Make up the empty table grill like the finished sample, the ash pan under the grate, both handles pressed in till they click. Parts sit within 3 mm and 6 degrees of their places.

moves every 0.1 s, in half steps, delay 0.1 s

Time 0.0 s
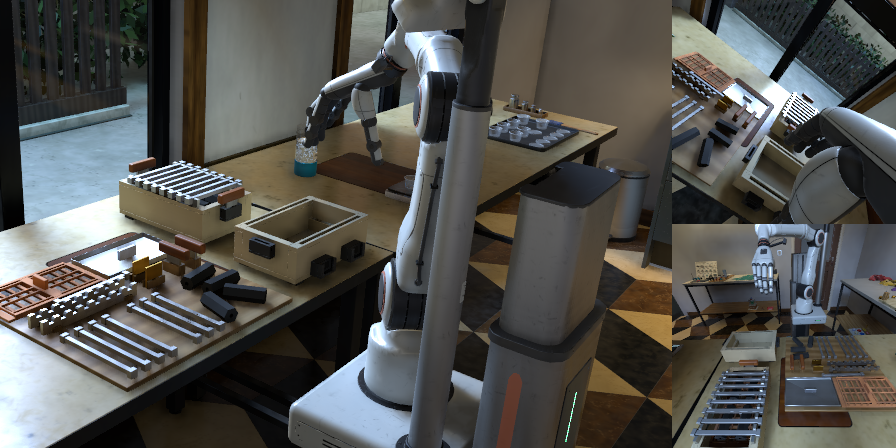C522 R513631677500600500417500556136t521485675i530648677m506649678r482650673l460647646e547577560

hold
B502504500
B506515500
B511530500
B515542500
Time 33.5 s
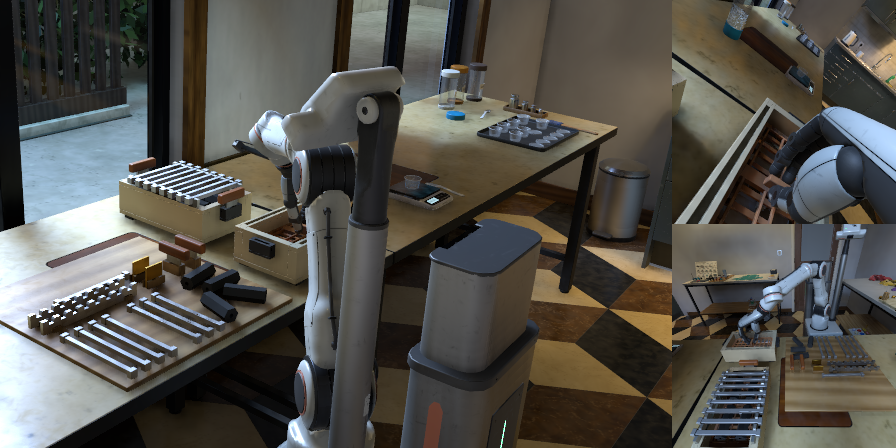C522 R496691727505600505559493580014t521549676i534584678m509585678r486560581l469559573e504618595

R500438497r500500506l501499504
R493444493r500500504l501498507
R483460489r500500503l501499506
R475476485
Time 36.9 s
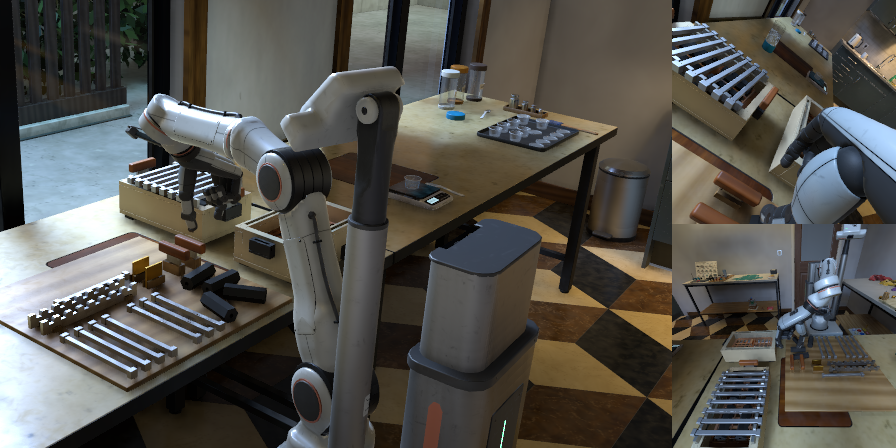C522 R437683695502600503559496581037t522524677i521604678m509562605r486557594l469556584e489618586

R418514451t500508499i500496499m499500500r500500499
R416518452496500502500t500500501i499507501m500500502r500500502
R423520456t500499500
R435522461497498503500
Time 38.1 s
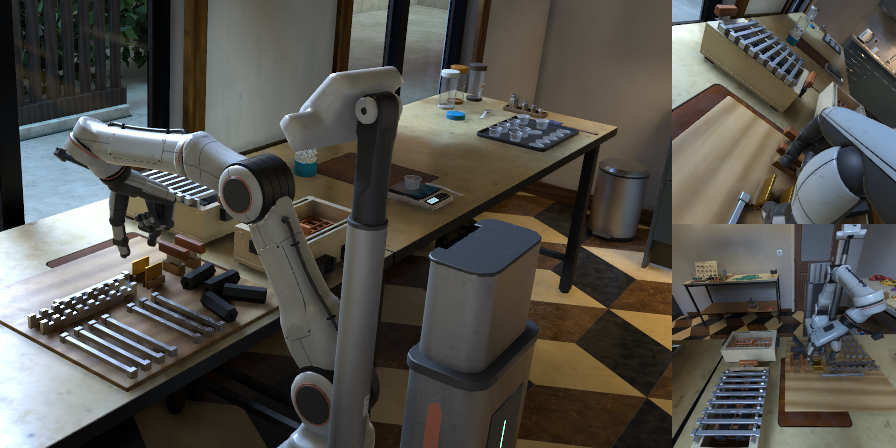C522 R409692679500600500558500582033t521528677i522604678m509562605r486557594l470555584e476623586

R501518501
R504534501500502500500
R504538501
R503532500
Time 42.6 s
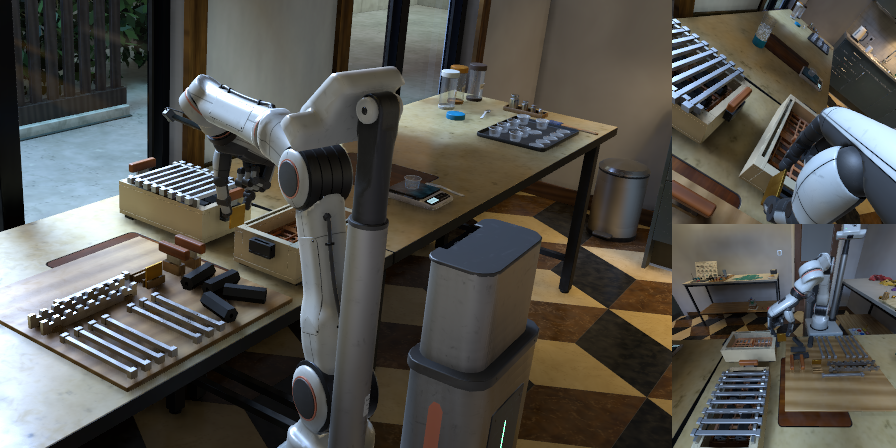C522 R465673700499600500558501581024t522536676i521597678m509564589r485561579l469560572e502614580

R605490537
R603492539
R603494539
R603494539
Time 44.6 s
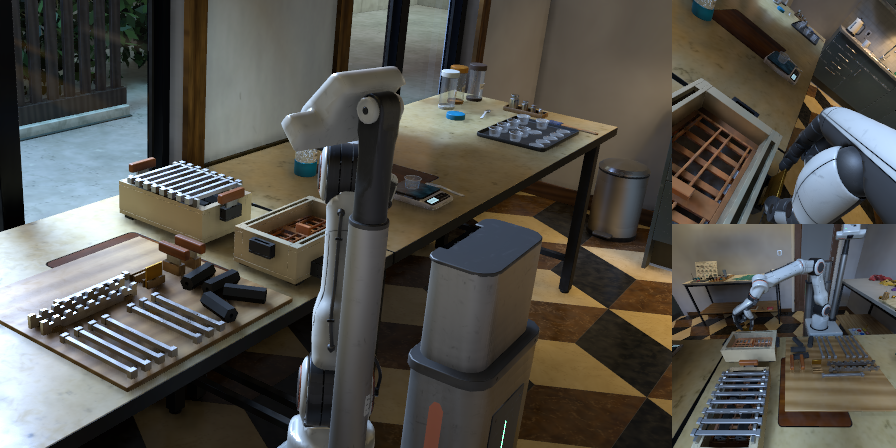C522 R528689723501600500558500581024t521536676i521597678m509564589r485561579l469560572e514616590

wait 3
R497498497501500499500
R497498497504500498500
R499502499
R499506499
R499508499
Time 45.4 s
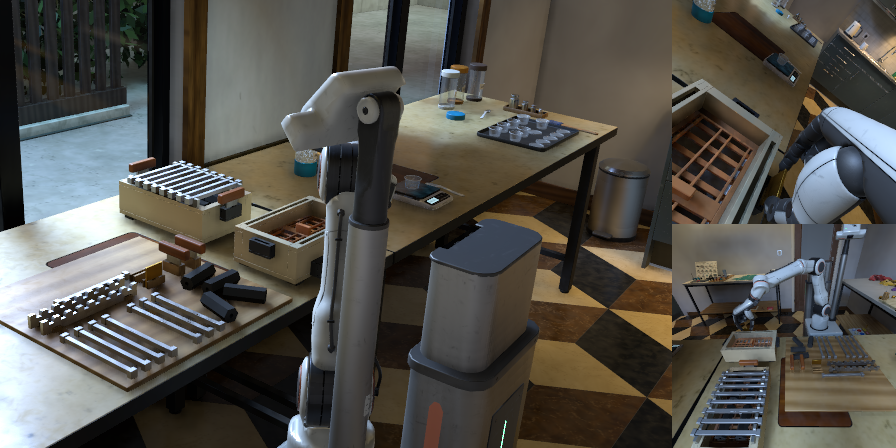C522 R527690723501600502558498581024t521536676i521597678m509564589r485561579l469560572e513615589

R500508497
R500508497
R500508497
R499508499
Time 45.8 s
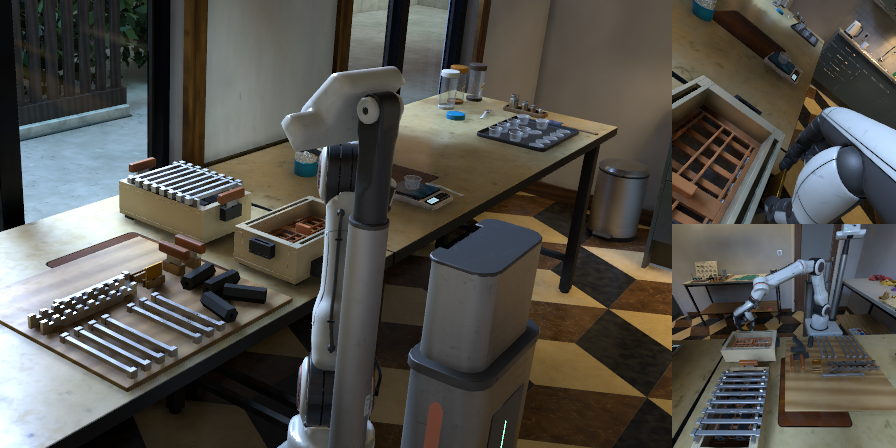C522 R527692723501600502558498581024t521536676i521597678m509564589r485561579l469560572e513616589

R499508499
R501508499
R501508499
R500508497
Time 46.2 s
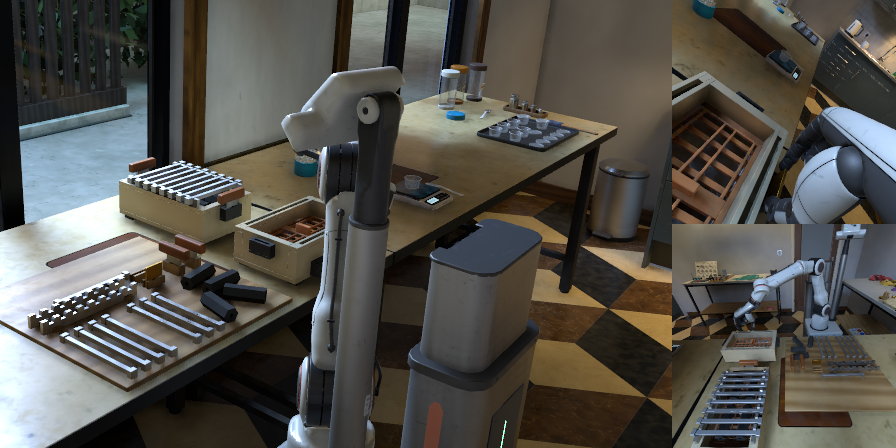C522 R527695723501600502558498581024t521536676i521597678m509564589r485561579l469560572e513616590

R499510499
R499510499
R500508497
R500504497
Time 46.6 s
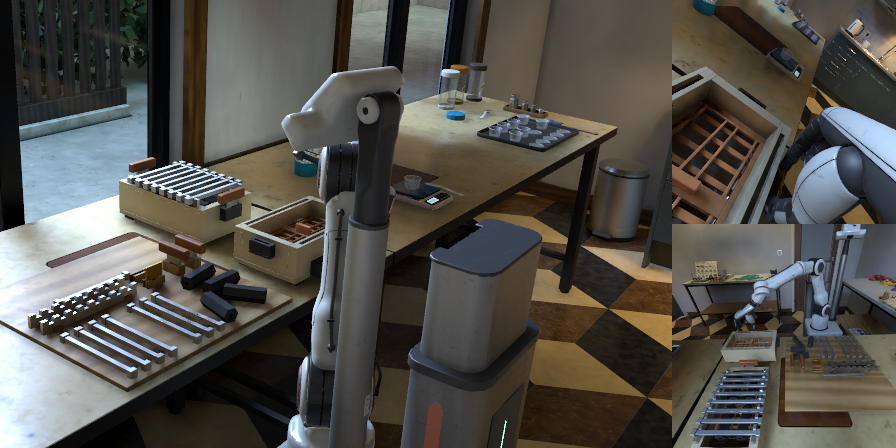C522 R527697723501600502558498581024t521536676i521597678m509564589r485561579l469560572e513616590

hold
hold
hold
R499500499t500507499i501492499
Rt500499500i500499500
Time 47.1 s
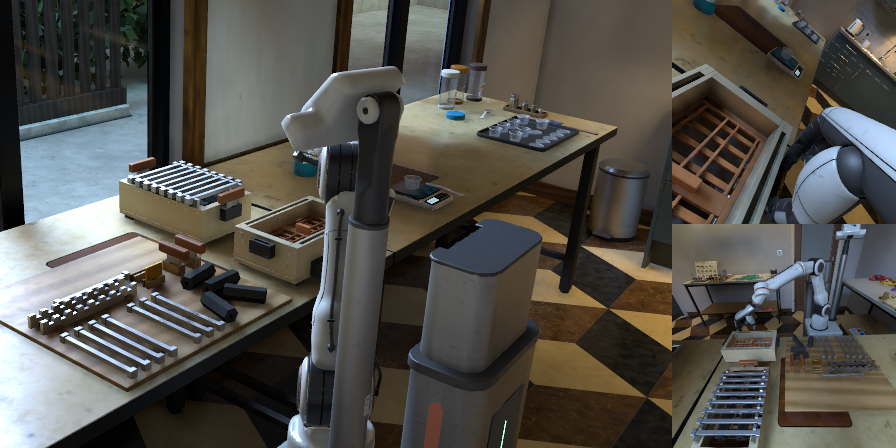C522 R527698723501600502558498581024t521536676i521598678m509564589r485561579l469560572e513616590

Ri500501500
R501498499t500499500i500501500
R500496497t500498500i500502500
R500490497t500497500i500503500
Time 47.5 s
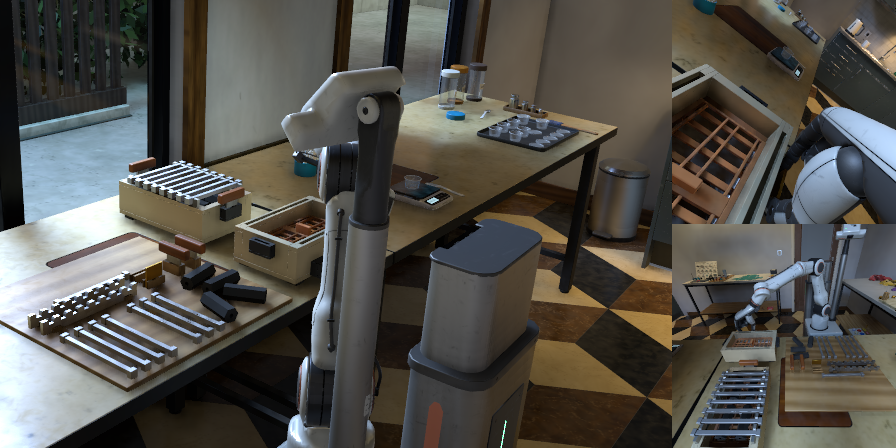C522 R527698723501600502558498581027t520533677i521600679m509564589r485561579l469560572e513616590

R500470497t500494500i500506500m500498506r500497504l501498504
R500448500t501496500i501504499m500497510r501496505l500498504
R500432500m500497511r500497509l501497508
R497428497m500500509r500499507l500499505
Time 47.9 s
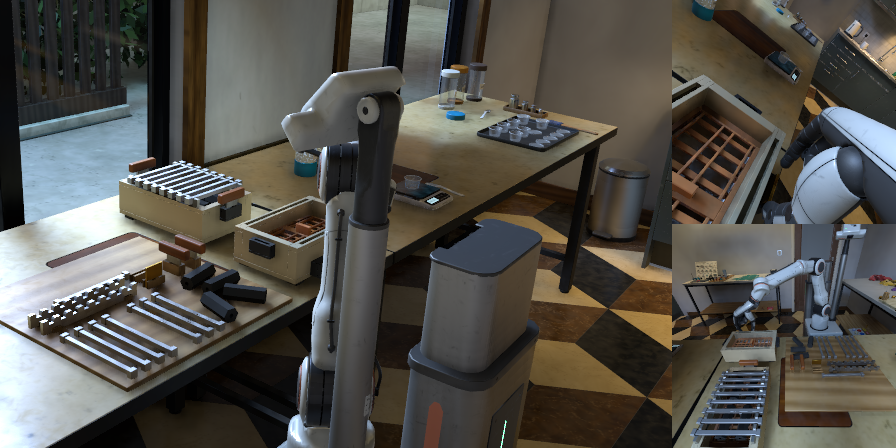C522 R527688723501600502558498581033t521529677i522605678m509561598r486557585l469557577e513615589

R483440489m500501506r500499505l501500504
R463456482r500500503l501500502
R437472471m499500502r500500503l501500502
R419480461r500500503l500500502
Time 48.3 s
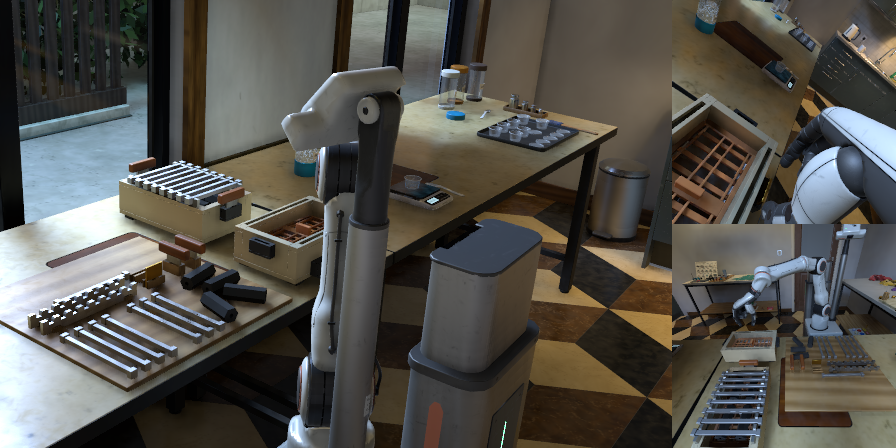C522 R519678719501600502558498581033t521529677i522605678m509562604r486557591l469556582e512614585

R409488457m500500501l500500502
R405494455
R403500454497500500500r500500501l501499501
R403502454l501499501
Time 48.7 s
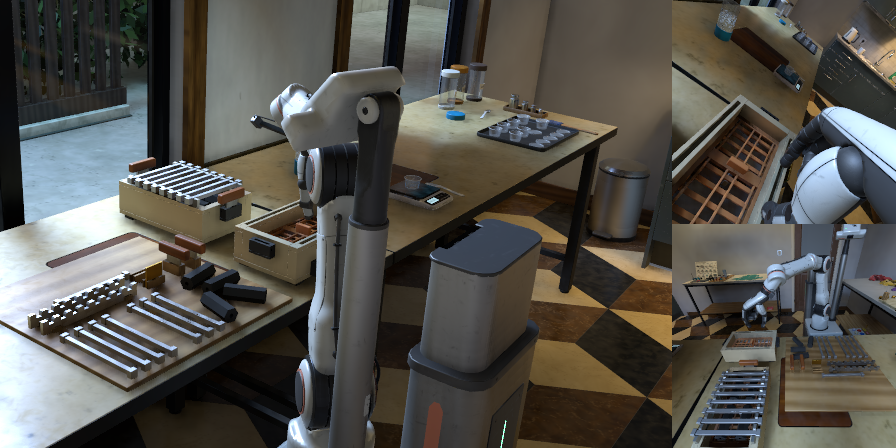C522 R499677710502600502558497581033t521529677i522605678m509562605r486557593l469556584e509612579

R403504454
R406506454
R406508454497500503500
R405510455
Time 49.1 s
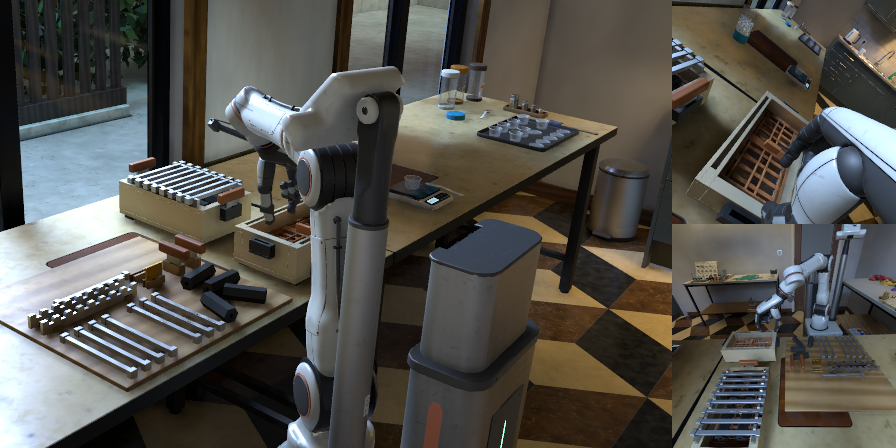C522 R478678701501600502559498581033t521529677i522605678m509562605r486557594l470556584e506612576

R405512455
R405514455
R405514455
R405514455
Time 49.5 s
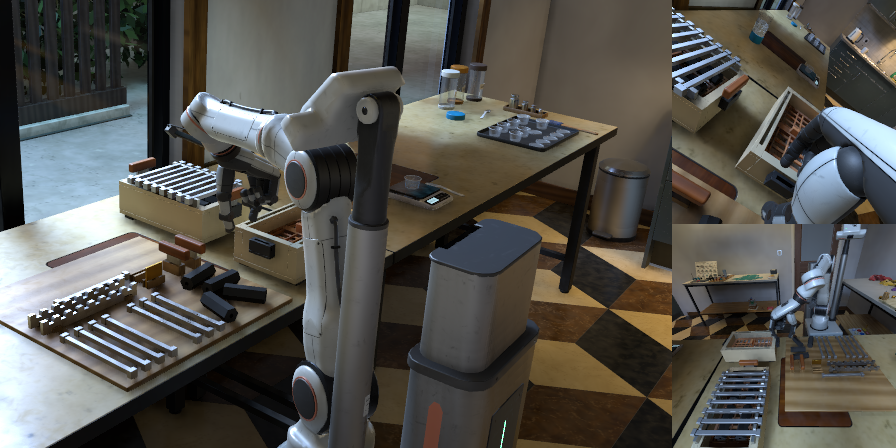C522 R457681691501600502559498581033t521529677i522605678m509562605r486557594l470556584e501613576

R406516457
R406518457
R408520455497498503500
R409522457
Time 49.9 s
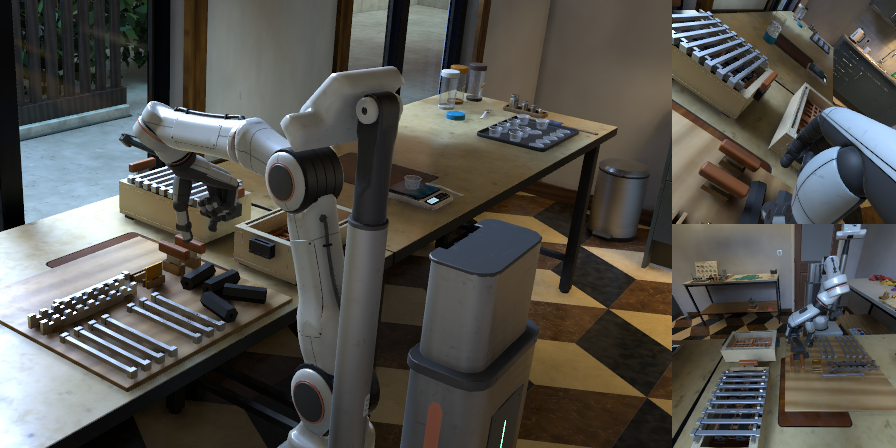C522 R436685682501600501559498581033t521529677i522605678m509562605r486557594l470556584e493615579

R415524459
R427526464
R445526474
R465522484
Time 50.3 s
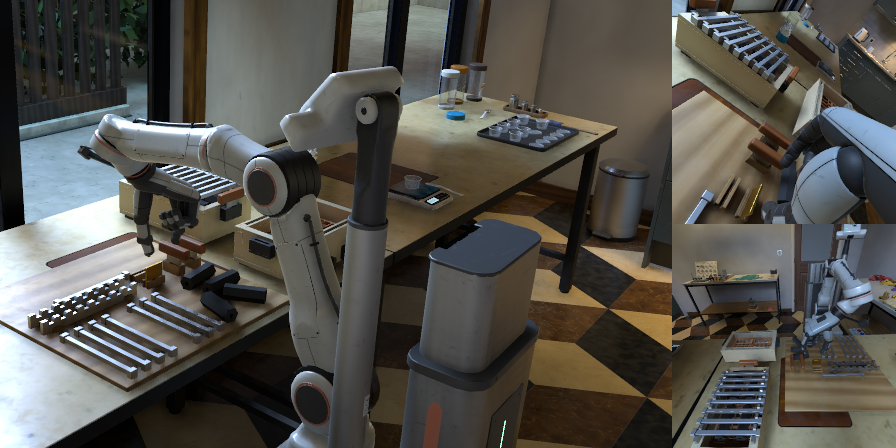C522 R419690674501600501558499581033t521529677i522605678m509562605r486557594l470556584e485618581

R486512492
R497502497
R503500500499500501500
hold
